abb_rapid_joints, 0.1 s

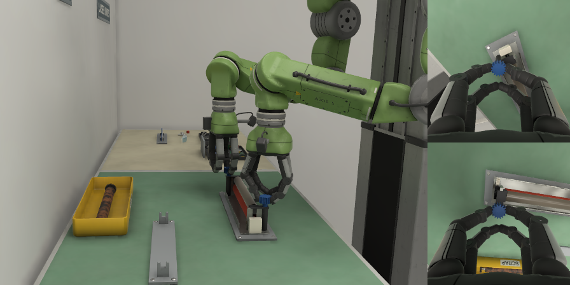R joints -13 -32 26 109 133 131 50, 309 -143 83, 0 0 -100, -10 100 0, 17, tips 18 -16 146, 18 17 146, -18 5 142, -18 -5 142. L joints -32 -38 27 112 135 127 -43, 257 85 82, 0 0 -100, 87 -50 0, 17, tips 18 16 146, 18 -17 146, -18 -5 142, -18 5 142. Torso joints 825. Base. Camera 543 993 377, -18 -96 -19, -98 18 2
T_ROB_R: MoveAbsJ [-13.2,-31.7,26.2,109.2,132.8,130.8,50.0], vmax, fine, tool0;
T_ROB_R: g_MoveTo 17.0;
T_ROB_R: Set_thumb [18.3,-15.8,146.1];
T_ROB_R: Set_index [18.4,17.1,146.1];
T_ROB_R: Set_middle [-18.4,5.1,142.4];
T_ROB_R: Set_ring [-18.4,-5.0,142.3];
T_ROB_L: MoveAbsJ [-32.4,-37.6,27.4,112.1,134.8,127.4,-43.0], vmax, fine, tool0;
T_ROB_L: g_MoveTo 17.1;
T_ROB_L: Set_thumb [18.3,15.9,146.2];
T_ROB_L: Set_index [18.4,-17.2,145.9];
T_ROB_L: Set_middle [-18.4,-5.1,142.0];
T_ROB_L: Set_ring [-18.4,5.1,142.1];
Set_torso [824.6];
Set_base [0.0,0.0,0.0];

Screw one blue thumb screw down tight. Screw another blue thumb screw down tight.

T_ROB_R: MoveAbsJ [-11.4,-31.6,25.4,110.3,131.7,131.9,76.9], vmax, fine, tool0;
T_ROB_R: g_MoveTo 1.9;
T_ROB_R: Set_thumb [18.3,5.2,136.1];
T_ROB_R: Set_index [18.4,-13.9,130.1];
T_ROB_R: Set_middle [-18.4,-12.9,131.4];
T_ROB_R: Set_ring [-18.4,13.0,131.3];
T_ROB_L: MoveAbsJ [-31.7,-39.7,28.3,113.0,135.0,127.0,-73.0], vmax, fine, tool0;
T_ROB_L: g_MoveTo 1.8;
T_ROB_L: Set_thumb [18.0,-7.1,135.2];
T_ROB_L: Set_index [18.4,14.9,128.9];
T_ROB_L: Set_middle [-18.4,14.0,131.0];
T_ROB_L: Set_ring [-18.4,-14.0,131.1];
Set_torso [823.1];
Set_base [-0.1,0.2,0.0];
